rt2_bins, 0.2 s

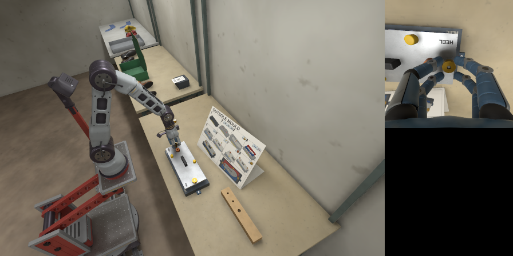R 686 -19 90, 2 -1 -100, -9 100 -1, 19, tips 19 -18 147, 18 18 147, -18 18 147, -18 -18 147. Base. Camera 539 -878 1035, 22 68 -69, 91 -41 -11

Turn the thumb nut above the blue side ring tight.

0 128 129 128 128 128 214 216 128 128 128 128 128 128 128 128 128 128 128 128 128 128 128
